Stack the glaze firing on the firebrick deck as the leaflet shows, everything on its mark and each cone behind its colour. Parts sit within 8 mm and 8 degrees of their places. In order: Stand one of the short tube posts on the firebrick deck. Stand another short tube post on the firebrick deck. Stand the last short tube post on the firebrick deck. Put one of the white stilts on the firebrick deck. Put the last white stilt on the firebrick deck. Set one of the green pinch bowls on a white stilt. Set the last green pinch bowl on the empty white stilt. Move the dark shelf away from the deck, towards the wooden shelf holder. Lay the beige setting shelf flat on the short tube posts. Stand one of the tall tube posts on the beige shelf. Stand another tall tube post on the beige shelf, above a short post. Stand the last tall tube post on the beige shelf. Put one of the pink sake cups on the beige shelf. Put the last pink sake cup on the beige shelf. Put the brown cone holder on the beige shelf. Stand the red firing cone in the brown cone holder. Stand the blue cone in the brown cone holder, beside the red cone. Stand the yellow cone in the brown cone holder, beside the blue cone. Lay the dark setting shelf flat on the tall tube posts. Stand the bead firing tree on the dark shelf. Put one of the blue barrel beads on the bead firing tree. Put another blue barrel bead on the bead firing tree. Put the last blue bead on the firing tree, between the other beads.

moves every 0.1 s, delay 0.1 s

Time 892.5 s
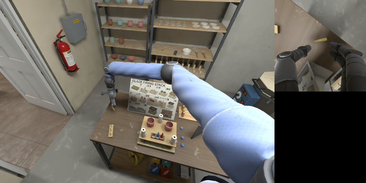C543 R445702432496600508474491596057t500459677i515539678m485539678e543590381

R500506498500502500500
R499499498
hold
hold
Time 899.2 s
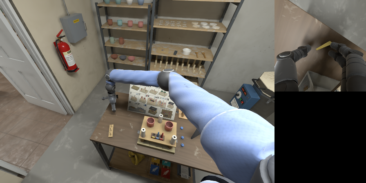C543 R445716432496600508479491597059t500459677i515542679m485539678e540599378

R499500499i500496499
Ri500496499
R499500499i500496500
hold
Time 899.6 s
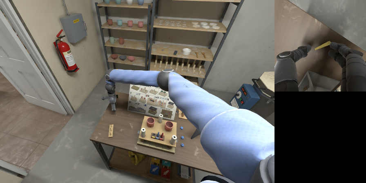C543 R444716432496600508479492597058t500459677i515540678m485539678e539599378

R500500499i500497500
hold
hold
Rt500512500
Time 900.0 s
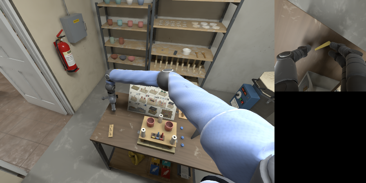C543 R444716432496600508479491597057t500459677i515539678m485539678e539599378

Rt500514502
Rt500514502
Rt500515501
Rt500516498
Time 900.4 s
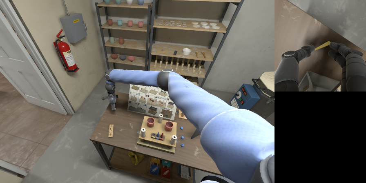C543 R444716432496600508479491597045t500472678i515539678m485539678e539599378

Rt500513498
hold
hold
hold
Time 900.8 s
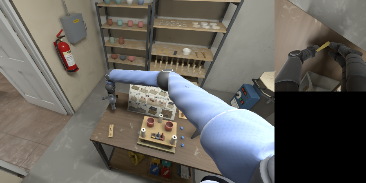C543 R444717432496600508479492597029t500487677i515538678m485539678e539599378

hold
hold
R498499501
R498499502
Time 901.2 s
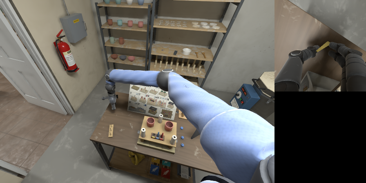C543 R444717432496600507479492597028t500488677i515538678m485539678e539599378

R497499503
R497498503
R497498502
R497498502
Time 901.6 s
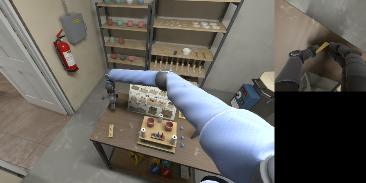C543 R444717434496600507479492597028t500488677i515537678m485539678e537599378

R497498502
R498498503
R498499503
R498499503
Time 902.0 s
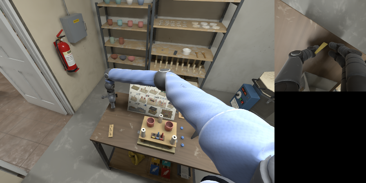C543 R443717436496600507479492597028t500488677i515537678m485539678e535599378

R497498502
R497498503
R498498503
R498499503
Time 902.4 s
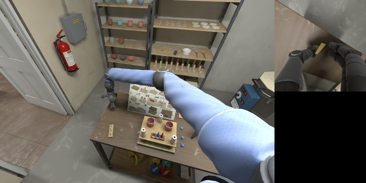C543 R442717438496600507479492597028t500488677i515537678m485539678e533598378

R497499503
R496498503
R497498502
hold
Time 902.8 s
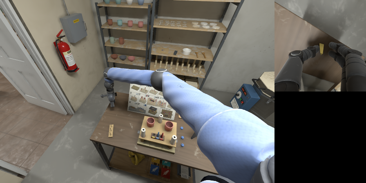C543 R441717440496600507479492597028t500488677i515537678m485539678e530598377

R500499500
R499498501
hold
R499498500
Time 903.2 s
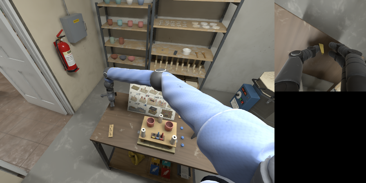C543 R440717440496600507479492597028t500488677i515537678m485539678e529598377

hold
hold
hold
hold
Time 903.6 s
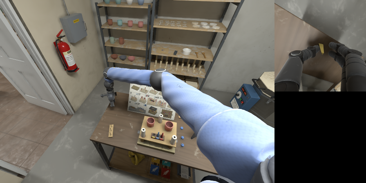C543 R440717441496600507479492597028t500488677i515537678m485539678e529598377

R500499497t500478500i500496500m500494500
R501499496t500474500i500502500m500501500
R501499496t500475500i500503500m500501500
hold
hold
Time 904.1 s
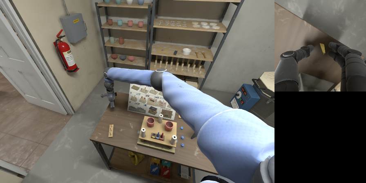C543 R441717440496600508479492597050t500465677i515537678m485538678e530598377

R499498499
hold
hold
R500488499
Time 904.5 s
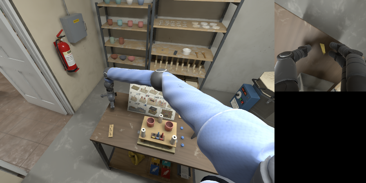C543 R441717440496600507479492597057t500460677i515539678m485539678e530598377

R500476499
R500465499501499500500
R499462498500497500500e503479507
R499469499500490499500
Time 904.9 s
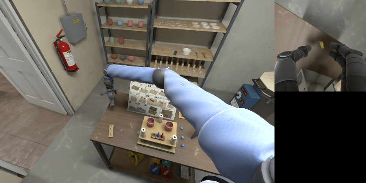C543 R441708440496600508478491597057t500460677i515539678m485539678e533594379

R498479500500484499500
R498489499500481499500t500499500
R498493501501481499500
R499495500501481499500
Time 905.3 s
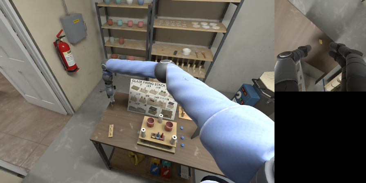C543 R440699440495600508459491591057t500460677i515539678m485539678e535587381

R499495499501481499500
R499495500501481499500
R498496500501481499500
R498496499501481499500
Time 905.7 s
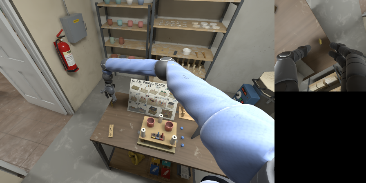C543 R440698440495600508435490575058t500459677i515539678m485539678e535584382

R498496499501481499500e494491501
R498496500501481499500
R499495500501481499500
R499496500501481499500
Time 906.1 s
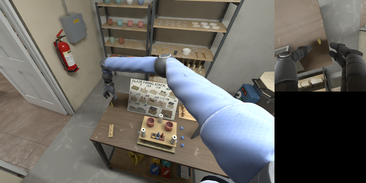C543 R439696441494600508416491553058t500459677i515539678m485539678e534580383

R499496500501481499500
R498496500501481499500
R499496500501481499500
R499496500501481499500
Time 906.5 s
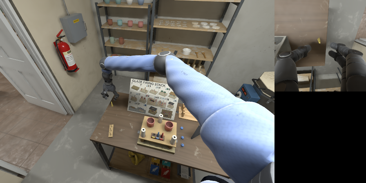C543 R439695441494600508404492526058t500459677i515539678m485539678e533577383

R499496499502481499500e494492501
R498497499502482499500e494492500
R498498500501482499500
R499501500501483499500
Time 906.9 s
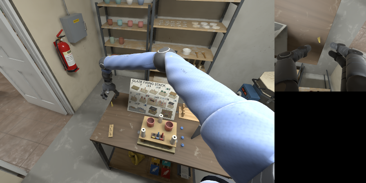C543 R439694442493599508400493498058t500459677i515539678m485539678e532572384

R499505499501485500500
R499510499501490500500
R499512499501494500500
R499508499
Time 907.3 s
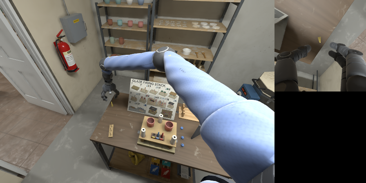C543 R439697442493599508403495476058t500459677i515539678m485539678e531572384

hold
R500499498500500500500
hold
Rt500505500i500496500m500496500
Rt500512500i500488500m500488500
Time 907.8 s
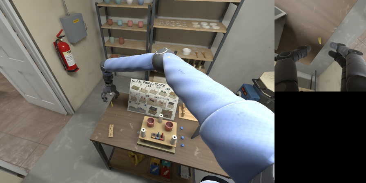C543 R439700442492599508404495474058t500459677i515539678m485539678e531574383

Rt500513500m500488500
Rt500513500i500488500m500488500
Rt500502500i500499500m500499500
Rt500508497i500494498m500494498
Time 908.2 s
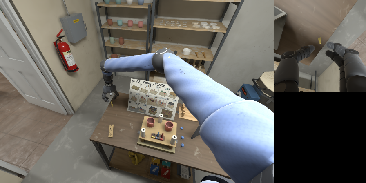C543 R439700442492599508404495474033t500472677i515528678m485528678e531574383

Rt500504500i500497500m500496500
hold
Rt500501501i500497501m500497501
Rt500502499i500499500m500498499
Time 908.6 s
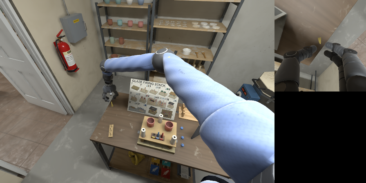C543 R439700442492599508404495474023t500477676i515524678m485523678e531574383

Rt500512496i500491498m500491497
Rt500500501i500498500m500499500
Rt500503499i500497499m500497499
Rt500494502i500502501m500503502
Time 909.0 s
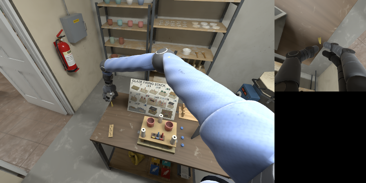C543 R439700442492599508404495474013t500483675i515519677m485518677e531574383

Rm500502501
R499500499t500496501
R499506499
R499514499
R499521499500499500500
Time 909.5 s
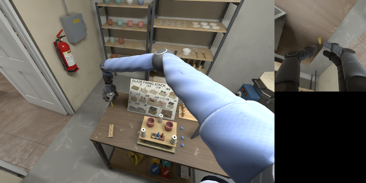C543 R439701442492599508404495474019t500478676i515520678m485520678e530574383

R499525499
R500524498e486516495
R500519498
R499514499
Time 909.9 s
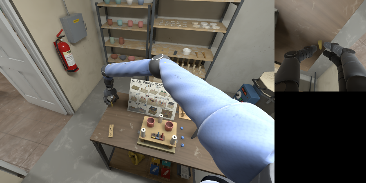C543 R439712442493599507404495473019t500478676i515520678m485520678e527581381

R500510498
R500503499
R500500499
hold
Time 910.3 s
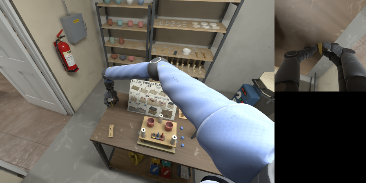C543 R439717443492599507404495473019t500478676i515520678m485520678e525584380

hold
R500496499
R500495498
hold
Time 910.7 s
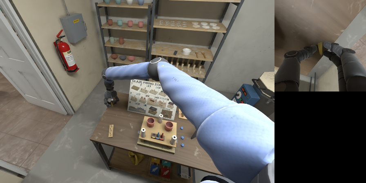C543 R439716442492599507404494473019t500478676i515520678m485520678e526584380

R500498498
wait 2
Rt500504500i500496500m500496500
Rt500505500m500495500
Ri500496500
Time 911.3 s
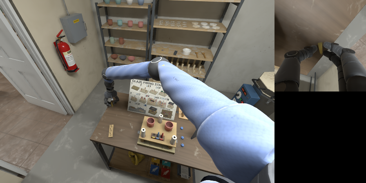C543 R439716442492599507404494473016t500480676i515519678m485519678e526583381

Rt500505500i500496500m500495500
Rt500505500i500496500m500495500
Rt500505500i500496500m500495500
Rt500505500i500495500m500495500
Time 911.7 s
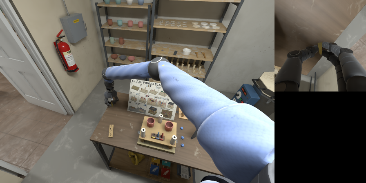C543 R439716442492599507404494473005t500486677i515514678m485513678e526583381

Rt500499500i500501500m500495500
Rt500502499i500498499m500499499
Rt500503498m500500499
Ri500496499m500500499
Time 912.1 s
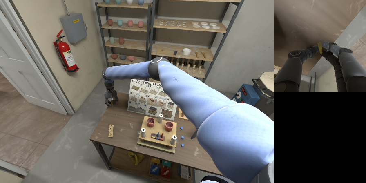C543 R439716442492599507404494473002t500487677i515514678m485509678e526583381

Rt500503499
hold
hold
R500492499
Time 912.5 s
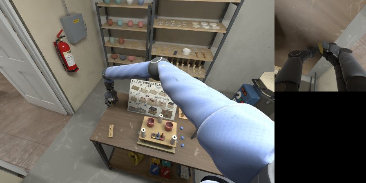C543 R439716442492599507404494473001t500488676i515513678m485509677e526583381

R501484498
R506477492500499499500
R514474484499498499500
R523474475499497500500
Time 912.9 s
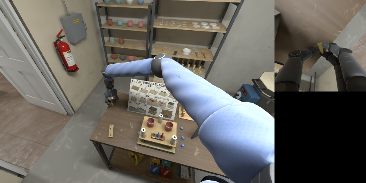C543 R441709440493599507404495472001t500488676i515514678m485509677e530580382

R530476468499496501500e547483508
R535480464499495500500
R536481463499495500500
R534483462498495500500
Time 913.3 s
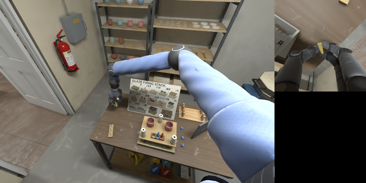C543 R454699426492599507406494466001t500488676i515514678m485509677e550571386

R535483462498495500500e543487499
R535483462498495500500
R535483462498495500500
R535483462499495500500
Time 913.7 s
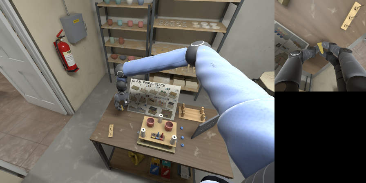C543 R469693410491599505409493460001t500488676i515514678m485509677e571565385

R535483463499495500500
R536483462498495500500e540489491
R535483462498495500500
R535483461498495500500
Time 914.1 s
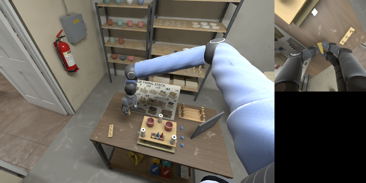C543 R484686394489599504412492453001t500488676i515514678m485509677e589561382

R535483461498495500500
R535484463499496500500e538492485
R536485463499496499500e539491484
R537486462498495499500e540493482
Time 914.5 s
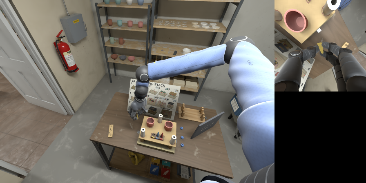C543 R500679378489599502415491448001t500488676i515514678m485509677e606558376

R537489463498495500500e540496479
R539497463499495500500e543501476
R537503464499495500500e540504476
R531512467499496500500e533510478
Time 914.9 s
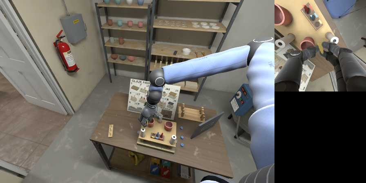C543 R516676362488599501419491442001t500488676i515514678m485509677e624555368

R523517473499497500500e523511483
R514519482e514511489
R506518491499499499500e509514494
R501510496e506508497
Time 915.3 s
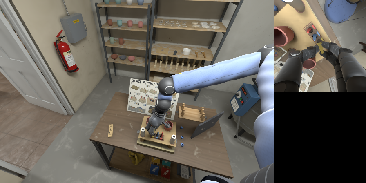C543 R524683353488599499422490439001t500488676i515514678m485509677e633559362

Re504503498
hold
hold
R501498500499500501500
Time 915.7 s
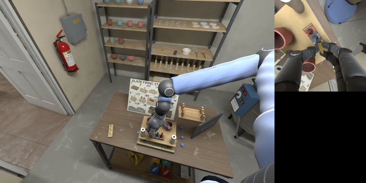C543 R525685352488599499422490439001t500488676i515514678m485509677e633561362

R501500502498501502500
R501501501498501502500
R500501499
R499501499
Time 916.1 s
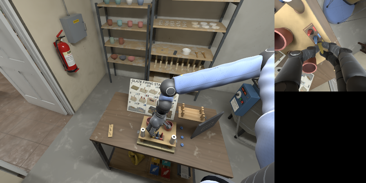C543 R526686353486599496421487440001t500488676i515514678m485509677e636561360

R498501499
R499501498
R499502498
R500503499
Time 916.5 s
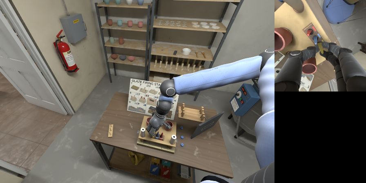C543 R525687353486599496421487440001t500488676i515514678m485509677e636562360

R500503499
R499502499
R499502498
R499501498
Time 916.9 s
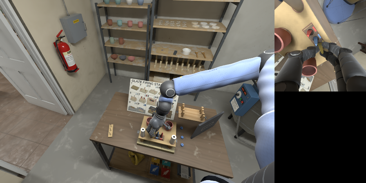C543 R525688353486599496422487440001t500488676i515514678m485509677e636563360

R499500499
hold
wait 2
Rt500501500i500498499
Rt500501500i500499500
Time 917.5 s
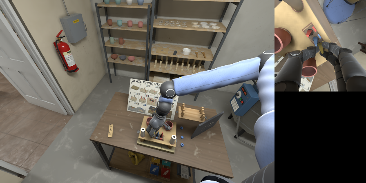C543 R525689353486599496422487440001t500488676i515514678m485509677e636563360

Rt500498500i500502500m500502500
Rt500497500i500503500m500503500
Rt500496500i500504500m500505500
Rt500495500i500504500m500507501
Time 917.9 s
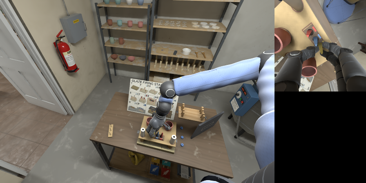C543 R525689353486599496422487440005t500486676i515516678m485511677e636563360

Ri500502500
Rt500497500m500504501
Rm500503500
hold
Rm500501500
hold
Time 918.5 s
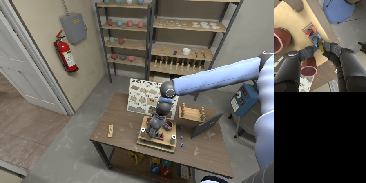C543 R525689353486599496421487440015t500481677i515518679m485518678e636563360

hold
R500489498t500492500i500508499m500508500
R500478499t500483500i500516499m500517500
R501468499501499500500t500476500i500524500m500524500e509480495
R505463500501498501500t500473500i500527500m500527500
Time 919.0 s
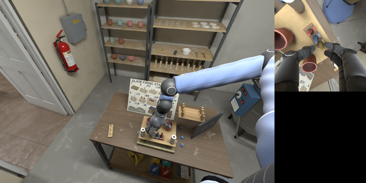C543 R526683353486599496422487439035t500470677i515528678m485528678e637561359

R519468501501494503500t500473500i500528500m500528500
R534477503502489505500t500474500i500527500m500527500
R543486504502487506500
R545491505503487507500e553498439
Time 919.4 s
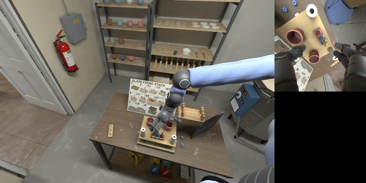C543 R536671354480598497430484430100t500438677i515561679m485561679e650554348

R543494505503487507500e548497439
R543494505504486507500
R543494505504486506500
R544495504504487506500
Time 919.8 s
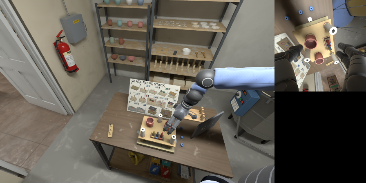C543 R554669357471596497448482417112t500432677i515566678m485567678e670554323

R543495504505487507500
R543494504505487507500
R543494504505488506500
R542494505506488506500
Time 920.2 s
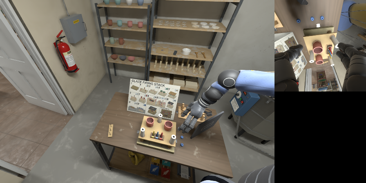C543 R573667360462592498467484407112t500432677i515566678m485567678e683555299

R543495505507487507500
R542495504506487507500
R543494504506488507500
R543494505507488506500e505504470
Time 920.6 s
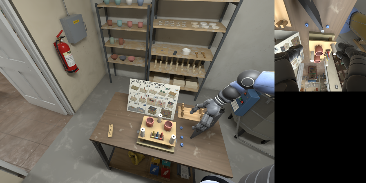C543 R591665363452588498487491401112t500432677i515567678m485567678e688556281

R543494504508488506500
R542494504508488507500
R543495504508489507500
R542495505508489506500
